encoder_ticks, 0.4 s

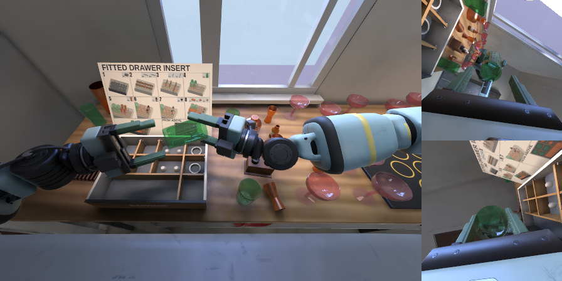R joints -59 141 65 128 130 30 41, 448 41 226, 38 92 0, 1 0 -100, 61. L joints 67 77 -56 138 -14 11 10, 400 132 228, 36 -93 -4, 25 6 97, 82. Torso joints 396. Base. Head 0 52. Camera 193 0 493, 62 0 -79, 0 -100 0
1380,3655,2791,3506,3532,2390,2515,61,2807,2928,1413,3621,1888,2172,2162,82,396,0,0,2048,2047,2639

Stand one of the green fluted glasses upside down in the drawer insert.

1378,3654,2794,3506,3530,2389,2521,51,2713,2903,1484,3615,1936,2167,2088,82,396,0,0,2048,2047,2638
